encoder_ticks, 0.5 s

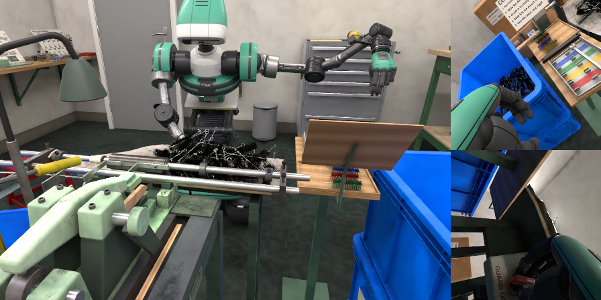R joints 67 -5 -84 45 -98 -59 90, 695 137 602, 100 -9 0, 7 75 66, 10, tips 11 32 123, 24 56 125, 4 57 126, -10 43 57, -22 42 52. L joints 41 82 27 66 84 -93 -32, 488 666 871, -1 0 -100, -100 9 1, 27, tips 15 -26 124, 23 -68 125, 7 -68 125, -10 -40 66, -21 -39 60. Torso joints 44. Base. Camera 1606 242 1092, -92 -10 -39, -10 99 -1
2808,1988,1093,2555,933,1380,3068,10,11,32,123,24,56,125,4,57,126,-10,43,57,-22,42,52,2510,2977,2350,2796,3001,995,1687,27,15,-26,124,23,-68,125,7,-68,125,-10,-40,66,-21,-39,60,44,0,0,2048

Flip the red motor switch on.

2805,2002,1094,2576,939,1396,3045,0,17,54,115,21,45,120,5,44,119,-11,42,58,-22,42,52,2511,2980,2344,2794,3005,998,1687,27,15,-26,124,23,-68,125,7,-68,125,-10,-40,66,-22,-39,60,44,0,0,2048
